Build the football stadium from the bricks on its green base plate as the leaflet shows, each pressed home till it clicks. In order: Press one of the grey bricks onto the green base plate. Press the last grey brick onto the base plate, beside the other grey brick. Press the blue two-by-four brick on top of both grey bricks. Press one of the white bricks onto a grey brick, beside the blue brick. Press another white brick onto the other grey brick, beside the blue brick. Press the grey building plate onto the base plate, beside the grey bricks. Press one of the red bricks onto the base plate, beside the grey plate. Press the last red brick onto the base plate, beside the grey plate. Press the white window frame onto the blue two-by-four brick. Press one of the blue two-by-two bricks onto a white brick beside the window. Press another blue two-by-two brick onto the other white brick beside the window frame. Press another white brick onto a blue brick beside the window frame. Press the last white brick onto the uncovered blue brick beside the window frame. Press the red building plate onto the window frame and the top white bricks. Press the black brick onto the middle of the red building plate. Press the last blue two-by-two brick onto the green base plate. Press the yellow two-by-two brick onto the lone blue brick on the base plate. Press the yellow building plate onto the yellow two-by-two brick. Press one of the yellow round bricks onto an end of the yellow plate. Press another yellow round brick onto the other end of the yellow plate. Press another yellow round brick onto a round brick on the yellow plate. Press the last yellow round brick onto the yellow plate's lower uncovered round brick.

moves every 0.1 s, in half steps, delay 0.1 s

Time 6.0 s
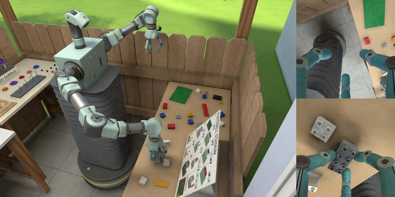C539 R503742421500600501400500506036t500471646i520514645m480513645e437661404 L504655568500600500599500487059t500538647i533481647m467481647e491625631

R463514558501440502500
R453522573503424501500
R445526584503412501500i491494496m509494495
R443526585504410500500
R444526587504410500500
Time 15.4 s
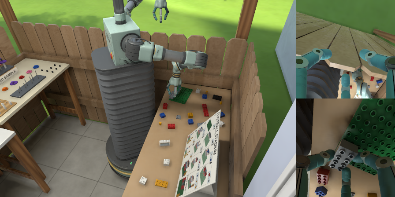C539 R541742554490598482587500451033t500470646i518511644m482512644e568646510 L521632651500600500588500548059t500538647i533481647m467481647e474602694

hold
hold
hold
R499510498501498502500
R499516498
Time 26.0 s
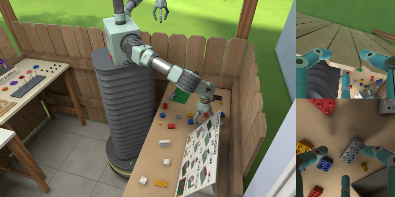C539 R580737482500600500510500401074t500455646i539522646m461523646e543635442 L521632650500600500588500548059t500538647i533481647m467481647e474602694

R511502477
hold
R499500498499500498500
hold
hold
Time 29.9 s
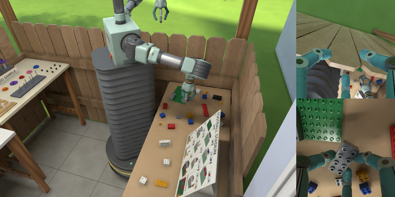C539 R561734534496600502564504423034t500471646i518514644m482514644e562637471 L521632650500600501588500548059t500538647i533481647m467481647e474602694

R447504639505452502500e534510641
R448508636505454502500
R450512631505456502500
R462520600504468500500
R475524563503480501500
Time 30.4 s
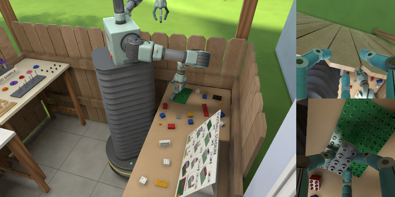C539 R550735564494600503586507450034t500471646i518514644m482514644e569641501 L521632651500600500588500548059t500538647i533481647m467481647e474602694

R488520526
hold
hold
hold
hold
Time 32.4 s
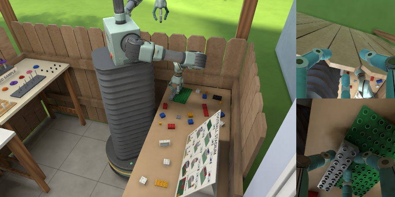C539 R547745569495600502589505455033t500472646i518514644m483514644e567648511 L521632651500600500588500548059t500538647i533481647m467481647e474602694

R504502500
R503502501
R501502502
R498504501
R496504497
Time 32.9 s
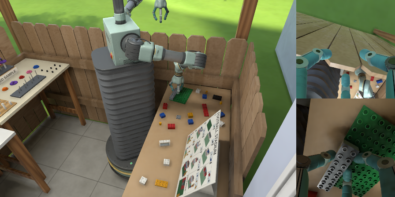C539 R548745569495600502589505455033t500472646i518514644m483514644e567648511 L521632650500600500588500548059t500538647i533481647m467481647e474602694

hold
R496506497
R496506497
hold
hold
R499502498
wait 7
Rt500508498i497495498m503494498
Rt500502500i499498500m501498500
Rt500499500i501500500m499500500
Rt500498500i502501500m498501500
Rt500497500i503502500m497502500
Rt500496499i505502500m495502500
Rt500494500i510503502m489504502
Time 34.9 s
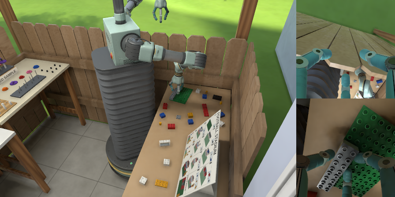C539 R548745569495600502589505455038t500469646i519515644m481516644e567648511 L521632651500600500588500548059t500538647i533481647m467481647e474602694

Rt500496500i510502502m490503502
Ri508502502m492502502
hold
R498498496m498500500
R496490497
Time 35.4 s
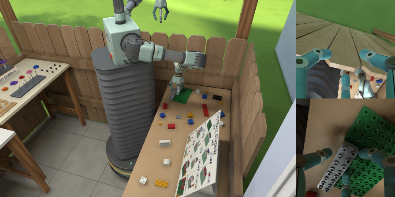C539 R548745569495600502589505455056t500464646i530518646m470519647e567648511 L521632651500600500588500548059t500538647i533481647m467481647e474602694

R496480497i501500500
R496474497m499500500
R498472496499500498500
R496480497497500495500
R499486498496500491500
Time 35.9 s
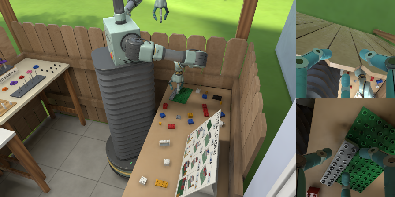C539 R547741569495600502589505455057t500464646i531519646m468519647e568645511 L521632651500600500588500548059t500538647i533481647m467481647e474602694

R496496497496500491500
hold
hold
hold
hold
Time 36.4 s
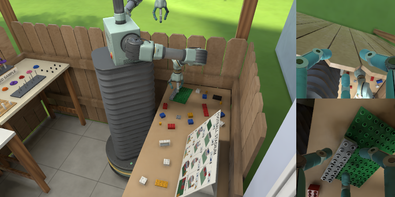C539 R547739569500600500589500455057t500464646i532519646m468519647e568643513 L521632651500600500588500548059t500538647i533481647m467481647e474602694

R497502499i500499500m500499500
R495502503t500504500i496497500m504497500
R489504505503500501500
Rt500504500i496498500m504498500
R492502502t500504500i496498500m504498500
R497500499500500500500t500504500i496498500m504498500
Rt500504500i496498500m504498500
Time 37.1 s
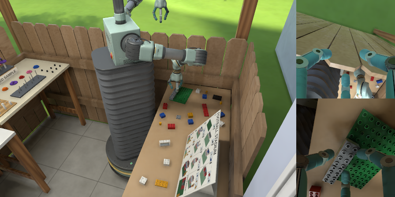C539 R546739570500600501589500454047t500468646i527516646m473516646e568644514 L521632651500600500588500548059t500538647i533481647m467481647e474602694

R499502498t500504500i496498500m504498500
Rt500504500i496498500m504498500
Rt500504500i496498500m504497500
Rt500504500i496498500m504497500
Rt500504500i496498500m504497500
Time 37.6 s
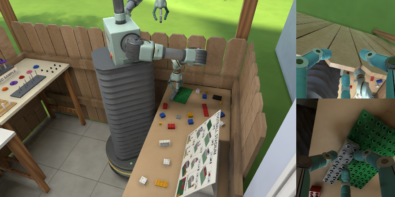C539 R546739570500600500589500454034t500475646i521513646m479513647e568644514 L521632651500600500588500548059t500538647i533481647m467481647e474602694

Rt500504500i496497500m504498500
Rt500504500i496497500m504498500
Rt500504500i496497500m504498500
Rt500504500i496498500m504498500
Rt500504500i496498500m504498500
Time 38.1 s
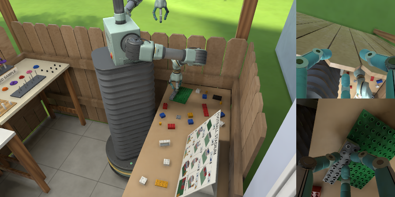C539 R546739570500600500589500454021t500481646i516509647m484509647e568644514 L521632651500600500588500548059t500538647i533481647m467481647e474602694

Rt500504500i496498500m504497500
Rt500504500i496498500m504497500
Rt500504500i496497500m504497500
Rt500504500i497498500
Rt500504499i494497497m506497497
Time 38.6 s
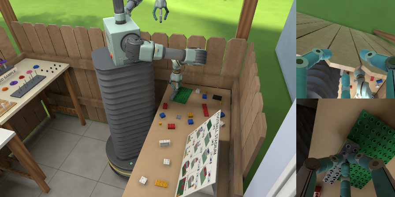C539 R546739570500600500589500454008t500487646i510506647m490506647e568644514 L521632651500600500588500548059t500538647i533481647m467481647e474602694

R498508496t500501501i499500500m501500500
R498516496t500505498i493496496m508496496
R496524497t500500501i501501501m499501501
R496526497
R498528496
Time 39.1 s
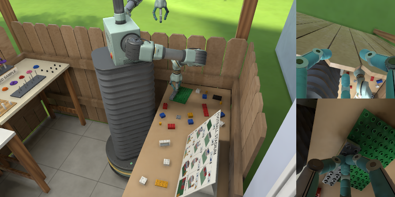C539 R546740570500600500589500454000t500492646i507504646m494503645e568645514 L521632651500600500588500548059t500538647i533481647m467481647e474602694

hold
R502524495t500497502m497501502
R502524495
R502526495t500495503i502499501m496500502
hold
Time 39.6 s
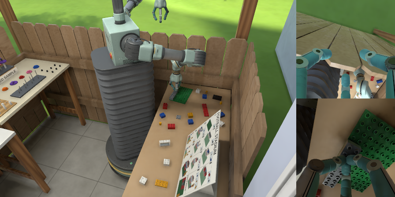C539 R546741570500600501589501455000t500493645i507505646m494505645e568646514 L521632650500600500588500548059t500538647i533481647m467481647e474602694

R502528495t500494504
Ri503499502m495500503
Rt500493504
Rm494500503
Rt500492504i504499502
R501502497500500500500t500488504i507501502m490502503
R501490497t500477504i516506502m481507503
R500476496499502498500t500466502i526513500m471514501
R506464486499504498500t500474499i529517499m466519498
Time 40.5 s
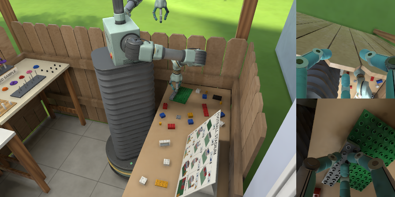C539 R546740570499600500589501455023t500477649i516507647m483507648e568645514 L521632651500600500588500548059t500538647i533481647m467481647e474602694

R515454475499510498500t500482498i522514499m478515498
R532462460500534500500t500493498i511508499m491507499
R544476452500564500500i503503500m501502500
R554492445500586500500
R555500443500594500500
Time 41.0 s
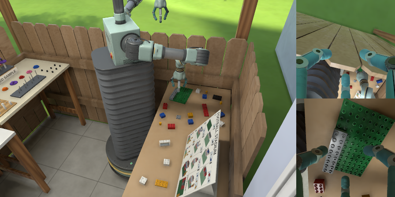C539 R552733564500600500576500435075t500455646i540522646m459523646e569640506 L521632651500600500588500548059t500538647i533481647m467481647e474602694

R555504443500596500500
R555504443500596500500
R554504445499596498500
R553506444499596498500
R553506444499596498500
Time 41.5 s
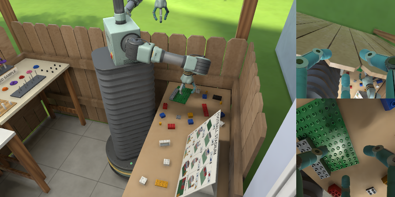C539 R565733552500600500513500401075t500455646i539522647m461523646e567644490 L521632650500600500588500548059t500538647i533481647m467481647e474602694

R553506444500596500500
R555506445502594499500
R554506445502594499500
R553506444499594498500
R553506444499596498500
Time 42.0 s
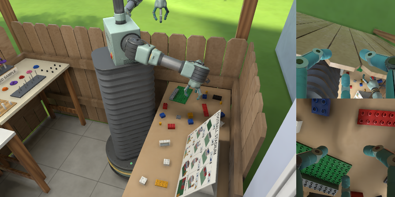C539 R577734540500600500445500417075t500455646i539522647m461523646e562647478 L521632650500600500588500548059t500538647i533481647m467481647e474602694

R553506444499596498500
R554506445500596500500
R554506445500596500500
R554506445500596500500
R554506445499596498500
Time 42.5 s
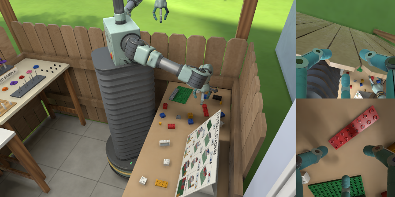C539 R589735528500600500403500475075t500455646i539522647m461523646e559650471 L521632650500600500588500548059t500538647i533481647m467481647e474602694

R554506445499594498500
R554506445499594498500
R553506444501596497500
R553506444501596497500
R553506444499596498500
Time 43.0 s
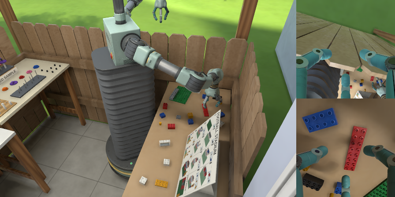C539 R601736516500600500411500545075t500455646i539522647m461523646e556653467 L521632650500600500588500548059t500538647i533481647m467481647e474602694

R554506445500594500500
R553506448500592500500
R546504453499572498500
R536504460499546498500
R522502476
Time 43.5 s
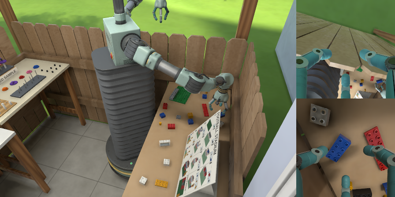C539 R613737505500600500457500590075t500455646i539522647m461523646e556656469 L521632650500600500588500548059t500538647i533481647m467481647e474602694

R509502487
hold
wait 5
R496500502
hold
hold
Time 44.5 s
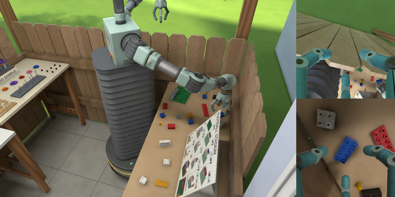C539 R615737503500600499461501592075t500455646i539522647m461523646e556656470 L521632650500600500588500548059t500538647i533481647m467481647e474602694

hold
R495522503500502500500t500503500i497499500m503498500
R492544506503502501500t500511500i490494500m510494500
R492554506t500512500i489494500m510494500
R495546504t500511500i489494500m510494500
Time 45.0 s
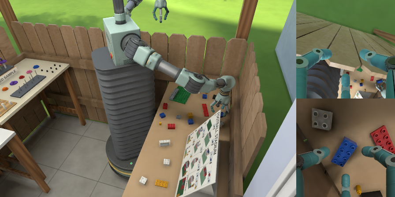C539 R614741503500600500462500592062t500461646i534520647m466520647e556657471 L521632650500600500588500548059t500538647i533481647m467481647e474602694

R496530502t500508500i493496500m507496500
R498518501t500503500i495497499m505497499
Rt500499500i497498500m502499500
Rt500501500m501499500
Rt500506498i494496498m505496498
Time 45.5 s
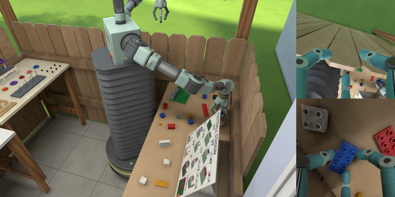C539 R614747504500600500462500592044t500469646i525515647m474516646e556661474 L521632650500600500588500548059t500538647i533481647m467481647e474602694

R497502499t500511497i489493495m511493496
Rt500512496i487492494m513492495
Ri491493495m510493496
Rt500513496i495492498m505493498
Ri499492499m501493499
Rt500512496i499491499m501492499
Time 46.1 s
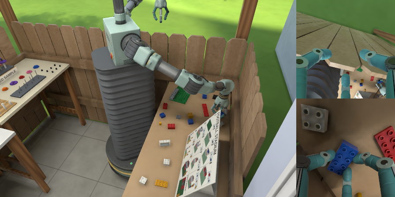C539 R614747504500600500462500592032t500471646i516513643m484513644e556661474 L521632650500600500588500548059t500538647i533481647m467481647e474602694

hold
hold
R497486499i499490498m500491498
R495470503
R484452512i500490498
R464448526500496500500
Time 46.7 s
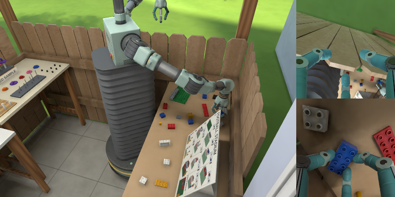C539 R614745504500600500462500592032t500470646i517512644m483513644e556660472 L521632650500600500588500548059t500538647i533481647m467481647e474602694

R430454553499484498500i501490499m498492499
R398470580499472498500
R376484602496466497500e497490488
R369492605496464497500
R369494607496462497500t500514495i501491498m497491499
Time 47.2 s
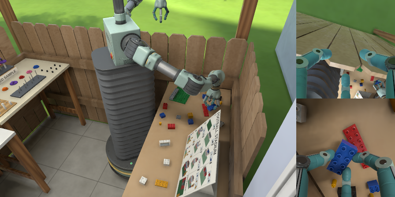C539 R599736516502600500450501587032t500469647i517512645m483512644e554656465 L521632650500600500588500548059t500538647i533481647m467481647e474602694

R369496607497462499500
R369498607497462499500
R369498605497464499500t500513496i494495497m506495497
R370496604497462499500
R370498604497462499500
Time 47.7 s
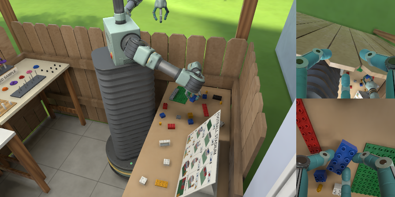C539 R571735539504600498428505569032t500469647i516512644m483512644e557659473 L521632650500600500588500548059t500538647i533481647m467481647e474602694

R370500604497462499500e525522617
R375506600497464499500i496492497e526510632
R402514578497474499500e518506611
R437522550497484499500e506508577
R470520521e499510534
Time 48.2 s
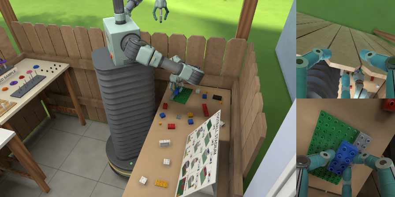C539 R544735561506600497412507547031t500470647i516513644m483513644e562663498 L521632650500600500588500548059t500538647i533481647m467481647e474602694

Ri495493497
hold
hold
hold
R497508499502500504500
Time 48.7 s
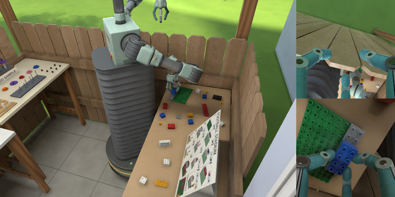C539 R540737564506600496411507545031t500470647i515513644m483513644e561664502 L521632650500600500588500548059t500538647i533481647m467481647e474602694

R497514499501498506500
R499514498
R499510498
R501504497
R502504495
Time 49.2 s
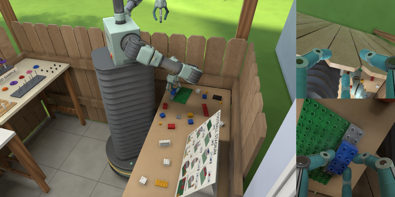C539 R540739564503600496411505544031t500470647i515513644m483513644e560666501 L521632651500600500588500548059t500538647i533481647m467481647e474602694

R503502496
R504502498
R503502501
R499502503
hold
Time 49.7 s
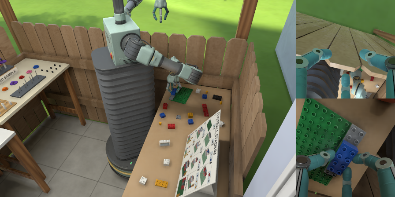C539 R541740564503600496411505545031t500470647i515513644m484513644e560666501 L521632651500600500588500548059t500538647i533481647m467481647e474602694

R494502501
R495502498
R494502496
R497504495
R500504496
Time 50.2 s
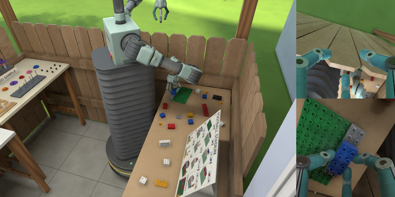C539 R540740564504600497411505544031t500470647i515513644m484513644e560666502 L521632651500600500588500548059t500538647i533481647m467481647e474602694

hold
R501506497
hold
hold
hold
R499502498
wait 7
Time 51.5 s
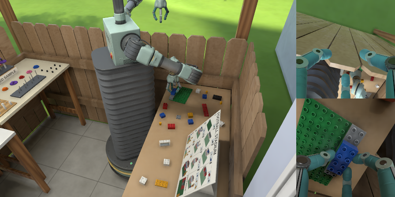C539 R540740564504600497411505544032t500470647i516514644m484514644e560666502 L521632651500600500588500548059t500538647i533481647m467481647e474602694

Rt500509497i497495498m503495498
Rt500502499i499499499m501499499
Rt500499500i501500500m499500500
Rt500498500i502501500m498501500
Rt500497500i503501500m497501500
Rt500496500i505502501m494502501
Rt500493500i513505502m488505502
Rt500497500i512504502m488504502
Ri510503502
Ri505501501m495501501
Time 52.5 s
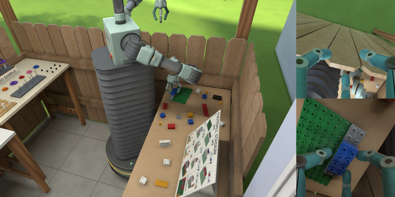C539 R541740564503600497411505544052t500462647i526518646m473518645e560666502 L521632651500600500588500548059t500538647i533481647m467481647e474602694

R498498496
R498490496
R501480497i501500500
R499474498
R499474498
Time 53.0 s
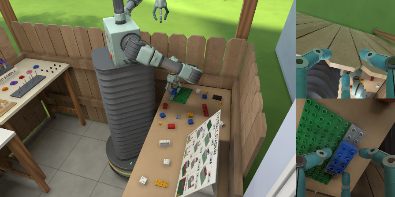C539 R540738564503600497411505544057t500463647i531519647m469519646e561665501 L521632651500600500588500548059t500538647i533481647m467481647e474602694

R498480496504500505500
R501486497508500507500
hold
hold
hold
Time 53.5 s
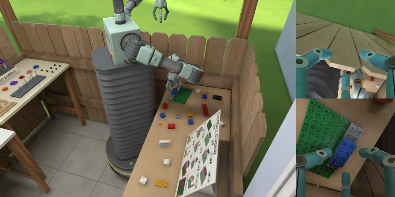C539 R541734564501600500410501545057t500463647i532519647m469519646e561663498 L521632651500600500588500548059t500538647i533481647m467481647e474602694

hold
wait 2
R498504496
hold
hold
R498502496
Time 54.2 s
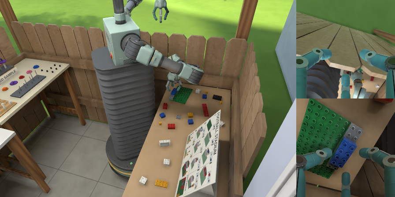C539 R541734564500600500410500545057t500463647i532519647m469519646e561663498 L521632650500600500588500548059t500538647i533481647m467481647e474602694

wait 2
Rt500501500i499499500m500499500
R505502496t500505500i496497500m504497500
R510502493501500502500
Rt500505500i496497500
Rt500505500i496497500m504498500
R499502498t500505500i496498500m504498500
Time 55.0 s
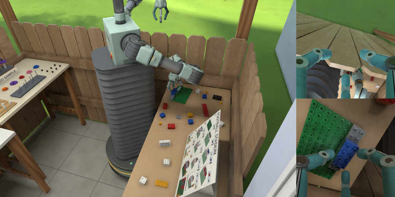C539 R542734563500600500410499545047t500469647i527516647m472516646e561663497 L521632650500600500588500548059t500538647i533481647m467481647e474602694

Rt500505500i495498500m504498500
Rt500505500i495498500m504498500
Rt500505500i496497500m504498500
R499502498t500505500i496497500m504498500
Rt500505500i496497500m504498500
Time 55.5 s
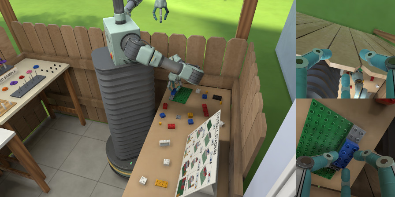C539 R542734563499600500410499545033t500477647i521512647m478513646e561663497 L521632651500600500588500548059t500538647i533481647m467481647e474602694

Rt500505500i495498500m503498500
Rt500505500i495498500m504498500
Rt500505500i495498500m504498500
Rt500505500i495497500m504498500
Rt500505500i495497500m504497500
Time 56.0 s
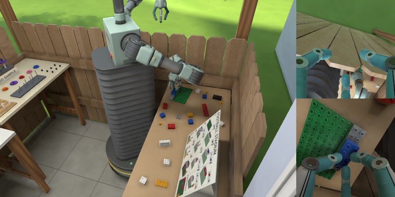C539 R542734563499600500410499545019t500485647i515509647m483510646e561663497 L521632650500600500588500548059t500538647i533481647m467481647e474602694

Rt500505500i495497500m504497500
Ri496497500m504497500
Rm504498500
Rm504498500
Rt500503499i496498498m503498499
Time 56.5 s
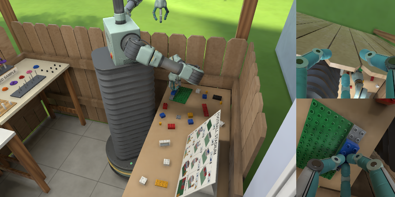C539 R542734563499600500410499545006t500490647i509505647m489506647e561663497 L521632650500600500588500548059t500538647i533481647m467481647e474602694

R499508498t500501500i499500500m502499500
R499516498499500498500m501499500
R499524498t500499500i501500500
R499526498
R498526496
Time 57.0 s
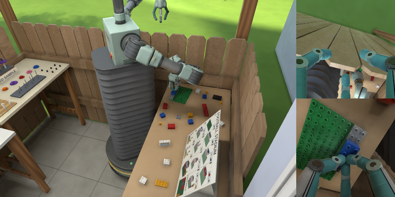C539 R542735563500600500410500545002t500492646i507505646m492505646e561664497 L521632650500600500588500548059t500538647i533481647m467481647e474602694

R498526496
R497522495t500498501
R497526495t500502499i496498498m504497498
R497526495t500506497i491495494m508495495
R497528495t500510495i486492491m513492492
Rt500512494i483490488m516490490
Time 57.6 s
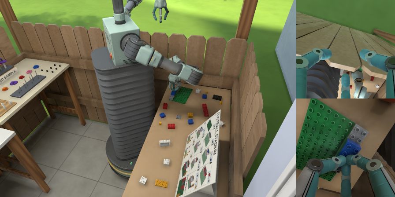C539 R543737564501600501411501545000t500493644i507504645m494505644e561665497 L521632650500600500588500548059t500538647i533481647m467481647e474602694

Rt500514493i480488485m518488487
Rt500514492i478487483m519487485
hold
Ri479488484m519487486
R499500498500500500500t500513493m518488486
R496488497499500503500t500502498i490494492m508494493
R496476495t500483503i510506500m488505501
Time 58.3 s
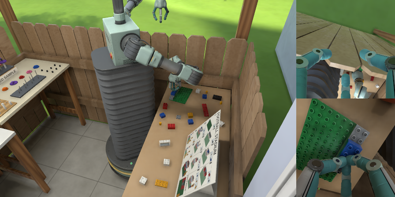C539 R543737564501600500410501545000t500494643i506504645m495504644e561665497 L521632650500600500588500548059t500538647i533481647m467481647e474602694

R496468495t500470503i525515502m474514503
R503466496t500471503i526516503m474515504
R521474501m481511502
R542482504
R556494506500502500500
